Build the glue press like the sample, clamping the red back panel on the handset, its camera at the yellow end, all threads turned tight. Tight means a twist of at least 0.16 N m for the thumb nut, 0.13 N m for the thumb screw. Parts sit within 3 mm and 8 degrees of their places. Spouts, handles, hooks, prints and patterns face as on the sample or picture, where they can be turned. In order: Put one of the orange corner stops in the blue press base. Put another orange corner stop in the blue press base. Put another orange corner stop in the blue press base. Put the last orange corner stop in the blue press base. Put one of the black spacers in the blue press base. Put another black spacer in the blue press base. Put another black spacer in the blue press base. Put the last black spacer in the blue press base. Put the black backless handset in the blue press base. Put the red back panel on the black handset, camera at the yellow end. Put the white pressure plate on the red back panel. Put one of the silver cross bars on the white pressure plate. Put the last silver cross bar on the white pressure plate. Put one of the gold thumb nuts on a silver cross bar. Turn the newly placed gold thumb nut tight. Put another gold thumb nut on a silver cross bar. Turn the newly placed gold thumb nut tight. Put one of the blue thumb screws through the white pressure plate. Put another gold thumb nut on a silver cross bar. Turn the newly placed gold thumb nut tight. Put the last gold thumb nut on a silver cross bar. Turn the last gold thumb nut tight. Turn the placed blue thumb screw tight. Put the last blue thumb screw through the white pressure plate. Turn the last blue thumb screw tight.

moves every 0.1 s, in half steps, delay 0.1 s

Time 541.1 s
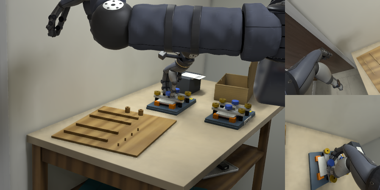C517 R535631692499600501460498592031t515523624i524568625m506568626r490542557l478542552e618550659 L461559566500600500595500470096t515512623i521394624m504394625r487393622l472396602e491539483

Ri500505500m500505500l501497504
Rr500499506l501498503
Rl501499503
R504498502507500503500r500499505
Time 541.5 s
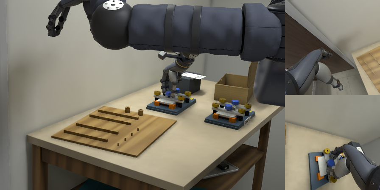C517 R535631692499600501460498592038t515520624i524573625m506573626r490541563l479539557e618550659 L461558566500600500595500470096t515512623i521394624m504394625r487393622l472396602e491539483

R511496510516500506500r500500502l501500502
R516492513522500507500r500500502
R517492515523500509500l500500501
R508494512517500508500l500500501
